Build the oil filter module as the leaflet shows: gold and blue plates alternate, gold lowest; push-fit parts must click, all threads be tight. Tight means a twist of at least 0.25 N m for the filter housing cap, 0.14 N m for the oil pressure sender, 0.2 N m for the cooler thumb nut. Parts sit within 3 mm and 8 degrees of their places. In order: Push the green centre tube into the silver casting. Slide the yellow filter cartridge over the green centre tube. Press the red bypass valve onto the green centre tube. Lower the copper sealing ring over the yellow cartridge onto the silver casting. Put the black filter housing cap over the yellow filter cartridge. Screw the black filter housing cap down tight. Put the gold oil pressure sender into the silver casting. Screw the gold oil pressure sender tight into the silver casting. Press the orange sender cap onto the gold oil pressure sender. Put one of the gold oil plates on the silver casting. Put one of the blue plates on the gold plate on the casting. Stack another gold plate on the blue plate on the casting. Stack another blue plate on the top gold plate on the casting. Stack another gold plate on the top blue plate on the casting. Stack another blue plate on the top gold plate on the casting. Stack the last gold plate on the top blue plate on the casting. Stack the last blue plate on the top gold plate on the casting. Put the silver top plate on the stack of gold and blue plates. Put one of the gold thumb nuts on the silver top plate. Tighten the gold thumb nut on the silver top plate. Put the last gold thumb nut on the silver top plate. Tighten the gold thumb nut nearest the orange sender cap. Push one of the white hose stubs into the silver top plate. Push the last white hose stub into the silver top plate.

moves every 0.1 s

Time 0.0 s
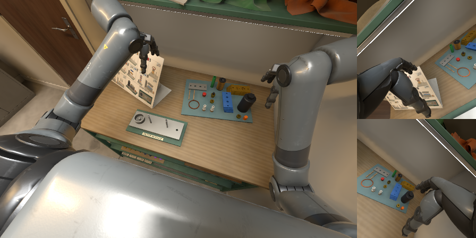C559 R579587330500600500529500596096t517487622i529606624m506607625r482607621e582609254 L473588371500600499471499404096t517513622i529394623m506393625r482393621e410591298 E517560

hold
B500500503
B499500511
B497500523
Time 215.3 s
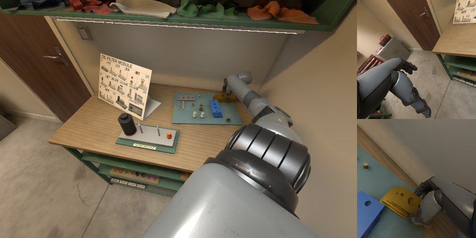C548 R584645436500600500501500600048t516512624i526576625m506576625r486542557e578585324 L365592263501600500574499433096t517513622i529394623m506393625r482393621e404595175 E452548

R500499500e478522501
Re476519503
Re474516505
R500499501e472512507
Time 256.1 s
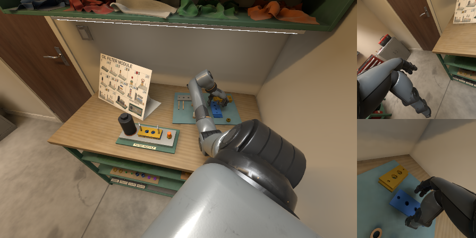C548 R561641409500600500600500503069t517504623i527589625m506590624r487540567e534610320 L365592263501600500574499433096t517513622i529394623m506393625r482393621e404595175 E452548

R500514501t500505500i500495500m500495500
R499513500t500505500i500495500m500495500
R500510500t500505500i500495500m500495500
R500506500t500505500i500495500m500495500
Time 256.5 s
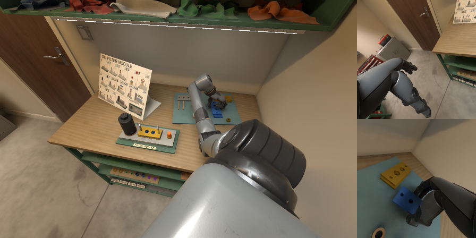C548 R561646409500600500600500503057t517510623i527583625m506583624r487540567e533610319 L365592263501600500574499433096t517513622i529394623m506393625r482393621e404595175 E452548

Rt500504500i500495500m500495500
Rt500504500i500495500m500501500
R499502500t500499500i500495500
Rt499500500i500499500m500499500
Rt500508500i500496500m500495500r500500499
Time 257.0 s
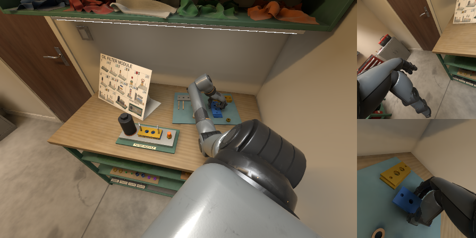C548 R561646409501600500600499503053t517512624i527581625m506582624r487540567e534611319 L365592263501600500574499433096t517513622i529394623m506393625r482393621e404595176 E452548

Rt500509500m500494500r500500497
Rt501506500m500496500
Rt501505499i500495499r500500498
Rt501507499m500496499r500501498
Rt501508499i500495500m500495499
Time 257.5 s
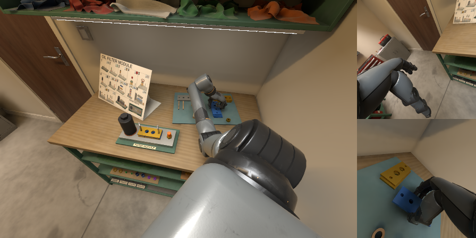C548 R561646409501600500600499503050t517514623i527580624m506580624r487541563e533611319 L365592263501600500574499433096t517513622i529394623m506393625r482393621e404595176 E452548

Rt501509499i500494500r500501498
Rt501510499m500495499
Rt501511499i499493499m500494499
Rt501512499r500500499
Rt501513499m500493499r500500498
Rt501515498i499492499
hold
Rt501516497i499491499m500492498r500500499
Rt501517497i499490499m500491498
Rt501518497r500501499
Rt501519497i499489499m500490498r500501499
R500500500t502520497r500501499
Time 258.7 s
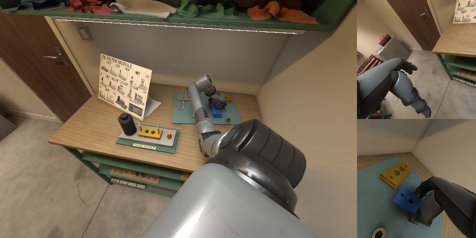C548 R561646409500600500600500503049t516515623i527580624m506580624r487542558e533611319 L365592263501600500574499433096t517513622i529394623m506393625r482393621e404595176 E452548

R499495500500499500500t502521497i499488499m500489498r500500499
R498487499500498500500t502522497r500500499
R489477494500493500500
R478471487500488500500
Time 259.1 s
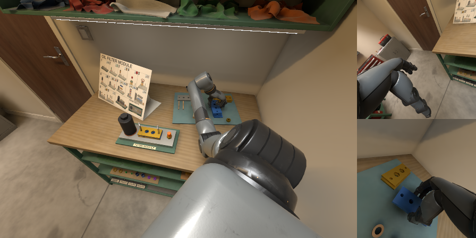C548 R559641408500600500600500509049t516514624i526579625m506580624r486542557e533611317 L365592263501600500574499433096t517513622i529394623m506393625r482393621e404595175 E452548

R467473480500484500500e498512480
R459479476500483500500
R455485475500482500500
R454488475499482500500
